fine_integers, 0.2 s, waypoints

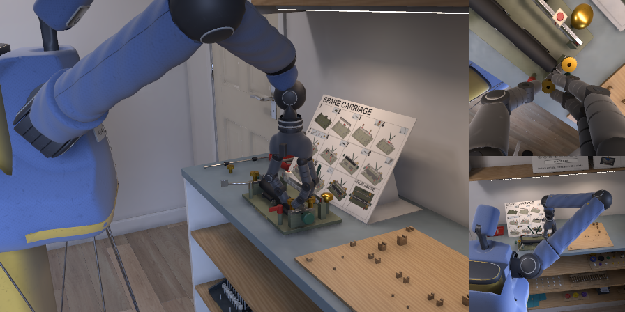R 633 -262 94, 0 1 -100, 76 -65 0, 15, tips 0 -20 176, 15 17 177, -15 17 178. Base. Camera 323 -1454 597, 13 94 -30, 99 -15 -5
63252,-26217,9414,-28466,-13111,-97,1472,0,-2002,17640,1517,1741,17741,-1517,1701,17817,0,0,0

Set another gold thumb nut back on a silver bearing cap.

63473,-26081,9408,-31312,-1296,-108,62,0,-1306,17343,1517,1256,17543,-1517,1089,17611,7,77,-5
